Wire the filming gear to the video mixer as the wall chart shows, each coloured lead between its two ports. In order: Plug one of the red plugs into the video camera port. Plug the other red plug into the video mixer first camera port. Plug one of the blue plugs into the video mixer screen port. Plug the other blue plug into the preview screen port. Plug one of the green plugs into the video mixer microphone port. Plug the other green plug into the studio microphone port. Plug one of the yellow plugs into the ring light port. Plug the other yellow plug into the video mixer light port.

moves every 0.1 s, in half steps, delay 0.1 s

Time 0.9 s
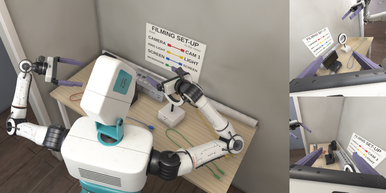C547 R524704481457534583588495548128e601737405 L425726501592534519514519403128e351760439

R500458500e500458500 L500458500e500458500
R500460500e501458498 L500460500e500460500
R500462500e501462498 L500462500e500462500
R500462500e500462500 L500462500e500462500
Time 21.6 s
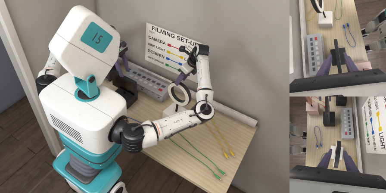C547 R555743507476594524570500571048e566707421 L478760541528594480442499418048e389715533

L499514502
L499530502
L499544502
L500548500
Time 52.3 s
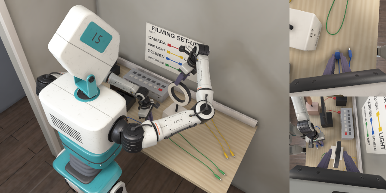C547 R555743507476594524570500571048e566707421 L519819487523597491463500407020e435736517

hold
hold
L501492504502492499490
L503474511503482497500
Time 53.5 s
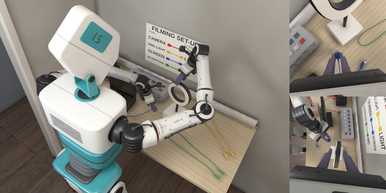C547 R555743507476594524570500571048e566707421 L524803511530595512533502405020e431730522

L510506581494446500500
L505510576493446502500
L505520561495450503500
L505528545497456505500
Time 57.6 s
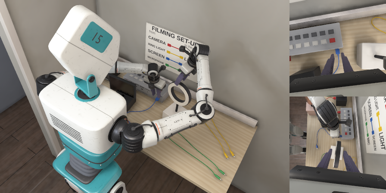C547 R555743507476594524570500571048e566707421 L527798534514597520582500443029e444727515

L489458480
L492478490
hold
L500500500
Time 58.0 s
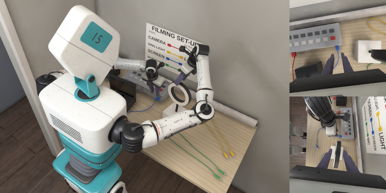C547 R555743507476594524570500571048e566707421 L525791531514597520582500443029e440723519

hold
L501500498500502500500
L498500485501508498500
L496500468503518497500
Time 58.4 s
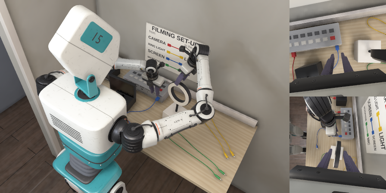C547 R555743507476594524570500571048e566707421 L525791530514597520581500442029e440723518

L491498446503532495500
L487498422503544495494
L484500411505550495500
L485498407507552496500
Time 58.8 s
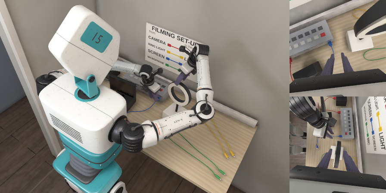C547 R555743507476594524570500571048e566707421 L522790516523596518563499422029e435724522

L484494405509550498500
L484492405510548501500e506488500
L484492405512546503500
L483496407514544504500
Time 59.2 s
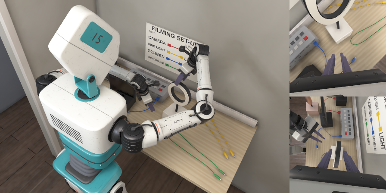C547 R555743507476594524570500571048e566707421 L519789495531594515529506404023e433724523

L484506417518544503500
L486520426522544504500
L490540444526540505500
L494556459530538504500
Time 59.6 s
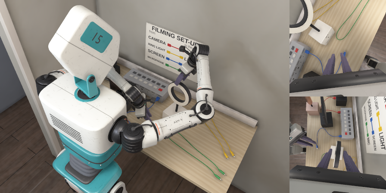C547 R555743507476594524570500571048e566707421 L516792477534592519495522403023e439722519

L497568472534536503500
L498572483535532501500
L499556489527524501500
L499534496516516500500
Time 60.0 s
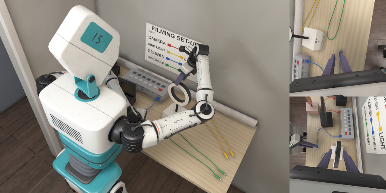C547 R555743507476594524570500571048e566707421 L515807472539586533470545416023e448726511

L501516498508508500500
hold
hold
hold
L500510500
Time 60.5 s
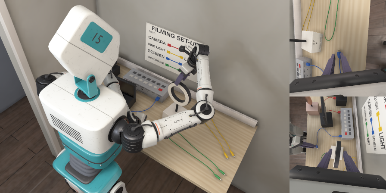C547 R555743507476594524570500571048e566707421 L515810471541584535466550420023e451728508

L500522500
L500526500
L501524498
L500520500
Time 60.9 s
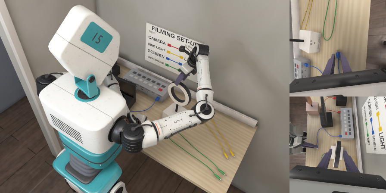C547 R555743507476594524570500571048e566707421 L515813472541584535466550420023e450730507

L501514502
L503508505
L502504507
L503504511
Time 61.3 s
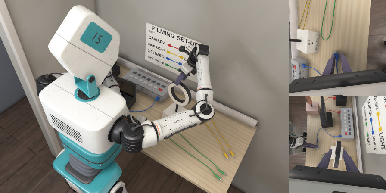C547 R555743507476594524570500571048e566707421 L515816472541584536466550420023e450731507

L505506514
L505506514496500501500
L504508509493500502500
L502508507488500505500
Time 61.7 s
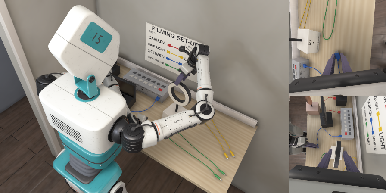C547 R555743507476594524570500571048e566707421 L516817475541584535466550420023e449731508

L500506506481500508500
L502504509477500510500
L500506506472500511500
L499504504470500513500
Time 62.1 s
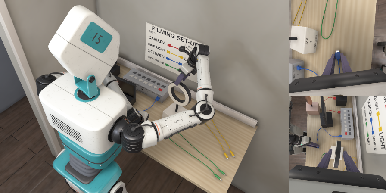C547 R555743507476594524570500571048e566707421 L517818476536590524464537414023e445730512

L499502504467500514496e478490521
L499502502470500513500
L499502502473500509500
L500504500480500507500
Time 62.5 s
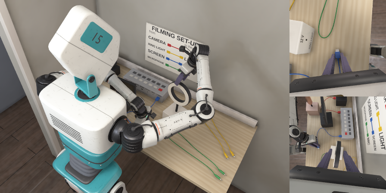C547 R555743507476594524570500571048e566707421 L517819477526596501461512409023e441729517

L500504500486500505500
L500506500
L500508500499500502500
hold
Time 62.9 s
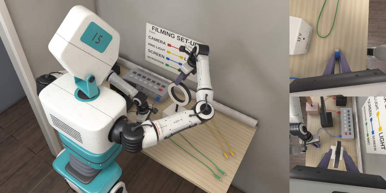C547 R555743507476594524570500571048e566707421 L517819477523597490461500408021e438730518

hold
L495490505501492498490
L490470508501482496490
L487440509503472497490
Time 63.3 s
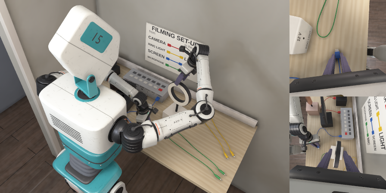C547 R555743507476594524570500571048e566707421 L516819477523597491463500407020e438730518

L484416512503466495500
L482408514502462494500
L477412517499458496500
L467430522499458496500
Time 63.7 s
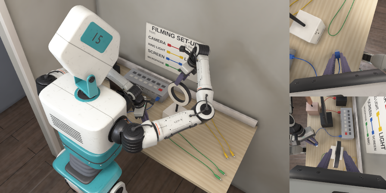C547 R555743507476594524570500571048e566707421 L512799480529596500492502400020e432719525

L454452525499460498500e466470520
L438478531498458499500
L422500537496454499500
L415518540496456501500
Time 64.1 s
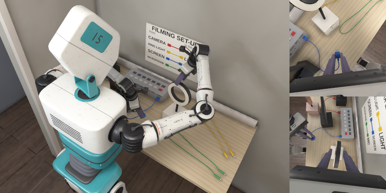C547 R555743507476594524570500571048e566707421 L503790486531595507520501402020e424716528

L413526541495458503500
L413528541497458503500
L413530539497458503500e430510508
L415532540497456505500
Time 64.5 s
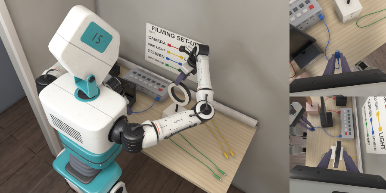C547 R555743507476594524570500571048e566707421 L483795495527595514552498414020e407720532

L415534540498454506500
L420542537498456506500
L430550531498458506500
L451546520498468506500
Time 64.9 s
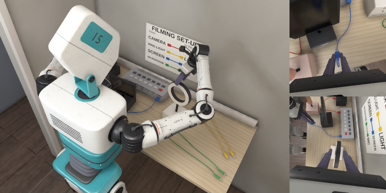C547 R555743507476594524570500571048e566707421 L465803504518596519578498437020e392723532

L472534511499482504500
L488518505499492502500
L498506501
hold
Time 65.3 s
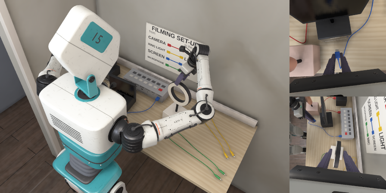C547 R555743507476594524570500571048e566707421 L457811507512597521587500451020e387727531

hold
L508500510
L513500522
L519500530e507488504
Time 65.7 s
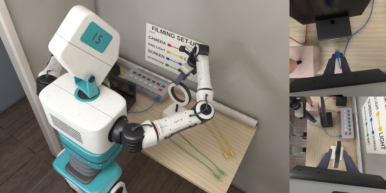C547 R555743507476594524570500571048e566707421 L458811508512597521587500451020e387727531

L520498534500498500500
L519498532
L515500529
L513502522
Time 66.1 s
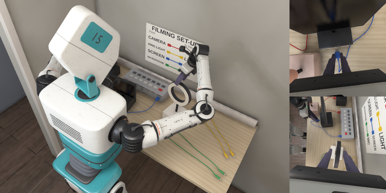C547 R555743507476594524570500571048e566707421 L462811515511597521588500452020e388725532

L510502517
L510506517
L509508519
L513508522
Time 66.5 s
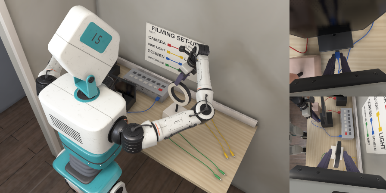C547 R554742507476594524570500571048e566707421 L463811517511597520588500452020e389725532

L511508521
L510508517
L507508514
L504504507
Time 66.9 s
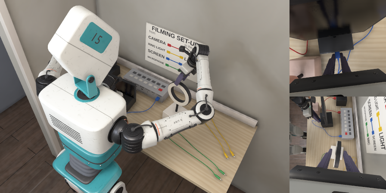C547 R555742507476594524570500571048e566707421 L464811519511597520588500452020e389725532

L500500500
L499500498
L497500495
hold
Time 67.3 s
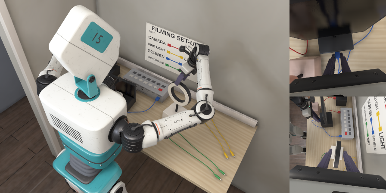C547 R555743507476594524570500571048e566707421 L464811519512597521588500452020e389725532

hold
L499500498500500500510
L500500500500500500509
hold
L502498501
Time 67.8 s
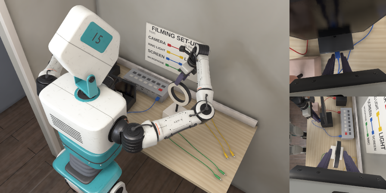C547 R555743507476594524570500571048e566707421 L464811519512597521588500452030e389725532

L502490501
L500478500
L497464497e495476505
L496454493
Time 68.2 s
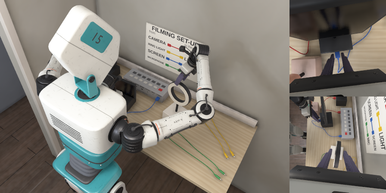C547 R555743507476594524570500571048e566707421 L464807519512597521588500452029e389724532

L494444490499500502500
L493440488
L494446490
L496458493
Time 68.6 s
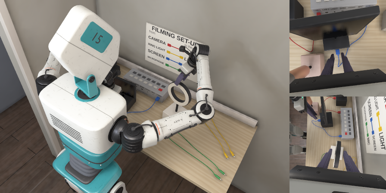C547 R555743507476594524570500571048e566707421 L463795516512597521588500452029e387718533

L497478495
hold
L500500500
hold
R501500498
R506496491501508498500
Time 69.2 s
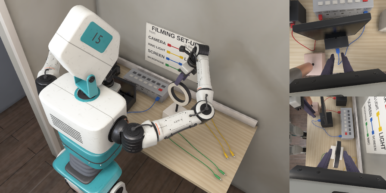C547 R555743507476594524570500571048e566707421 L462790516511597521588500452029e387716533

R515490483499518496500
R527488468500534494500
R535490453500548492500
R539500446498552491500
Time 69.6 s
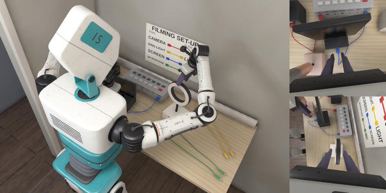C547 R558741503483595527580497560048e569706416 L462791516511597521588500452029e387716533

R539510444498554493479
R538520444499556496500
R538528444501556496500
R538536442501554498500
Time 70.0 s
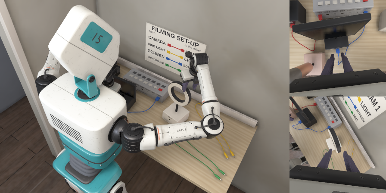C547 R567743491500595530597492522047e573707401 L462791516511597521588500452029e387716533

R536542441501554498500
R536544443502556501500
R538546444504556501500
R538548444504556501500
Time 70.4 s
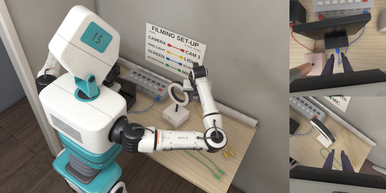C547 R575752478515595529597491479027e573710387 L462791516511597521588500452029e387716533

R538550444503556503500
R539550444505554503500
R539552444505554503500
R538552444505554503500
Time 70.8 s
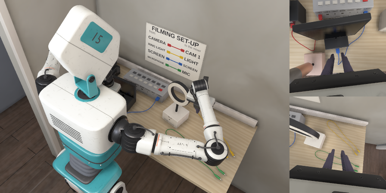C547 R584763465525594524580494440027e572713376 L462791516511597521588500452029e387716533

R537550446505554505500
R537550446505556505500
R536552443505556505500
R534552441503556505500
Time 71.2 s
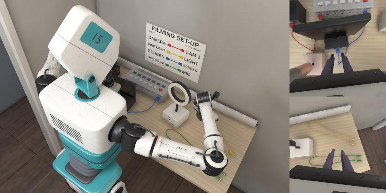C547 R592774453529594516548500412027e570714367 L462791516511597521588500452029e387716533

R534552441503554503500
R534552441503554503500
R533552438501556504500
R531550438499556504500
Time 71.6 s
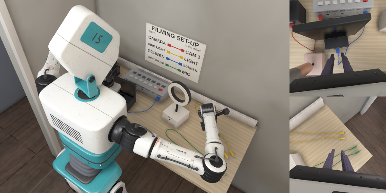C547 R600786440531595506507504400027e568715362 L462791516511597521588500452029e387716533

R528550439499556502500
R530552440499554502500e500500500
R530552442498554501500
R529548444498554501500
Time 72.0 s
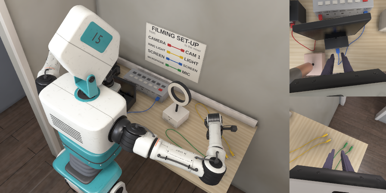C547 R607798426528596492464503407027e568716361 L462790516511597521588500452029e387715533

R524548448496550501500
R518536461496538501500
R512522476498524499500
R507510489500512500500
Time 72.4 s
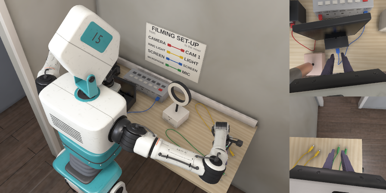C547 R612808415521596480432500426027e568718363 L462791516511597521588500452029e387715533

hold
R500500500
hold
R500502500
R500510500
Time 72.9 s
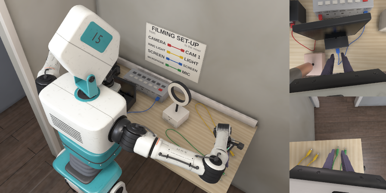C547 R613809413520596479428500430027e569719364 L462791516511597521588500452029e387715533

R499520502
R498528501
R498532501
R498530501
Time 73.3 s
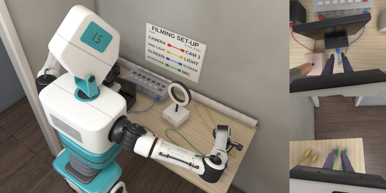C547 R613813413520596479428500430027e569720365 L462791516511597521588500452029e387715533

R500524500
R500518500
R500512500
hold
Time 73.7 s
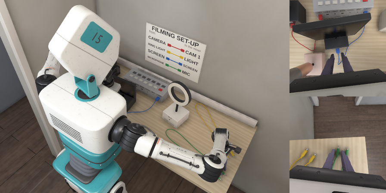C547 R613819414520596479428500430027e569723367 L462791516511597521588500452029e387715533

hold
R500500500500502500473
hold
hold
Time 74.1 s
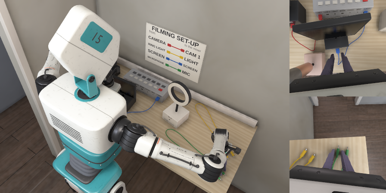C547 R613820414520596479428500431027e569723367 L462791516511597521588500452029e387715533

hold
hold
hold
hold
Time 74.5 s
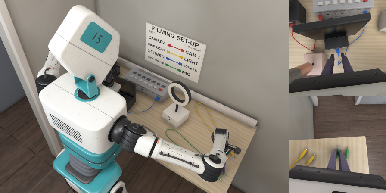C547 R613820414520596479428500431011e569723367 L462791516511597521588500452029e387715533

hold
R494484507502494499500
R488464515504488499500
R478446529507482498500
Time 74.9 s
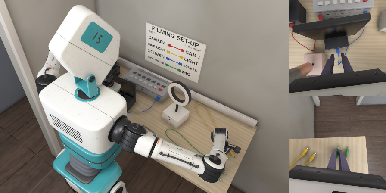C547 R612817415521596481430501428011e569722366 L462791516511597521588500452029e387715533

R465436540511474499500
R453438552511470499500
R444448562511470499500
R439460567508470500500
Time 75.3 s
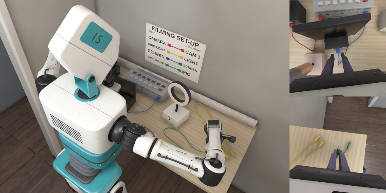C547 R603804425526596493446509416011e567717360 L462790515511597521588500452029e387715533

R439466569508468500500
R436472572508468500500
R434476572508470500500
R433478573506470500500e512504534
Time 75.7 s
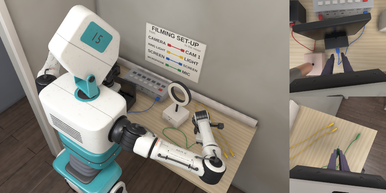C547 R589796440527596506468515406011e568717362 L462790515511597521588500452029e387715533

R433482573506470500500
R434482572504470499500
R432484571504470501500
R430486570504470501500
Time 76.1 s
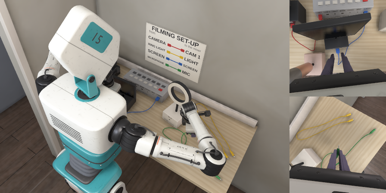C547 R574792457525596515491518402011e571719371 L462790515511597521588500452029e387716533

R428488568502470501500
R430488569502470501500
R430488570502470501500
R431488573500472500500e498506580
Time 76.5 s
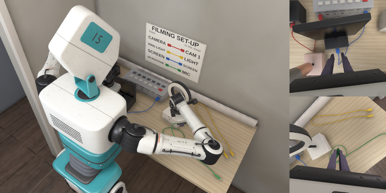C547 R558789472520595522514520403011e572724385 L462790516511597521588500452029e387716533

R435488574501472498500
R437490574501472498500
R439490575501474498500
R444490580501476498500
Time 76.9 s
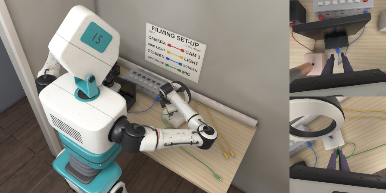C547 R544787489516595526535519408011e570725404 L462791516511597521588500452029e387716533

R446492581499476498500
R447494583499476496500
R451498584499474496500
R455504585497474495500
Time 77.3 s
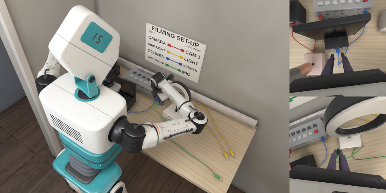C547 R531785507514595527552516416011e563726423 L462791516511597521588500452029e387716533

R459510586497476495500
R461522585498476493500
R467536580498476493500
R473550571496476491500
